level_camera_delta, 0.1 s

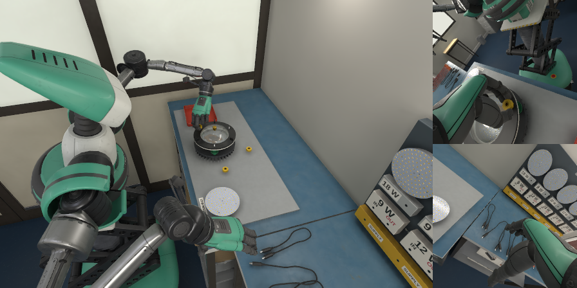R 14 588 287, 0 100 0, 96 0 27, 96, tips 15 -12 123, 21 106 124, 4 106 125, -13 107 122, -28 104 102. L -88 698 911, -1 100 1, 31 -1 95, 19, tips 15 -31 124, 24 -63 126, 6 -65 125, -10 -40 65, -21 -39 59. Base. Camera 1605, -1 67 74, 100 1 0

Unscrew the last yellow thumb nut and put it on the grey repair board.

R501500500t500500500 L498500501500440499484t501489496i499507498m500507498r500500497l501500497 B500500500
